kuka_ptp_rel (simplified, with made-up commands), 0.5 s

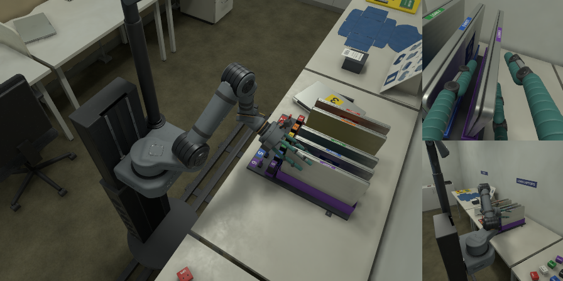R joints -26 -48 40 131 -124 78 -91, 551 346 201, 93 1 -37, 32 -51 80, 60. Torso joints 760. Base. Camera 591 -409 1192, -33 51 -79, 84 54 0

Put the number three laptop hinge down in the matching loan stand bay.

PTP_REL {A1 -2.33, A2 3.21, A3 -15.54, A4 0.63, A5 7.21, A6 -3.24, A7 -15.10}
